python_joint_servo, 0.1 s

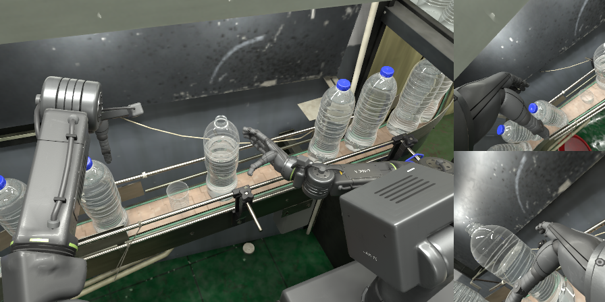R joints 60 42 -77 121 -18 -42 172, 533 18 1085, 32 95 -2, 95 -32 0, 81, tips 12 -31 89, 18 110 90, 3 111 91, -11 111 88, -26 104 71. L joints -6 134 28 92 123 -68 22, 486 329 1313, 0 0 -100, -100 0 0, 81, tips 13 10 103, 18 -89 104, 3 -90 105, -11 -90 102, -24 -88 86. Torso joints 725. Camera -32 289 1842, 59 -24 -77, -37 -93 0
right.servo_j([1.046, 0.734, -1.352, 2.118, -0.307, -0.727, 3.007])
right.gripper.move(0.081)
right.move_thumb(0.012, -0.031, 0.089)
right.move_index(0.018, 0.110, 0.090)
right.move_middle(0.003, 0.111, 0.091)
right.move_ring(-0.011, 0.111, 0.088)
right.move_little(-0.026, 0.104, 0.071)
left.servo_j([-0.098, 2.345, 0.481, 1.598, 2.145, -1.191, 0.380])
left.gripper.move(0.081)
left.move_thumb(0.013, 0.010, 0.103)
left.move_index(0.018, -0.089, 0.104)
left.move_middle(0.003, -0.090, 0.105)
left.move_ring(-0.011, -0.090, 0.102)
left.move_little(-0.024, -0.088, 0.086)
torso.move(0.725)

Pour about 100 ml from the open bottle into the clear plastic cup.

right.servo_j([0.977, 0.730, -1.309, 2.097, -0.351, -0.681, 3.010])
right.move_middle(0.003, 0.110, 0.091)
right.move_ring(-0.011, 0.110, 0.089)
right.move_little(-0.026, 0.105, 0.070)
left.servo_j([-0.099, 2.345, 0.480, 1.599, 2.144, -1.189, 0.380])
